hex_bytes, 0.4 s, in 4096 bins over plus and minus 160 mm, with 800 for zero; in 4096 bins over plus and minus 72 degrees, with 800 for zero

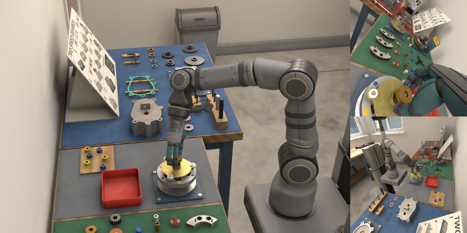R -4 870 1068, 0 100 1, -34 1 -94, 37, tips 13 15 104, 20 64 105, 5 64 105. Base. Camera 979, -1 56 83, 100 1 0

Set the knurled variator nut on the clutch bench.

8047FC7F980380CD5485D80080080080080080080C808800800800800
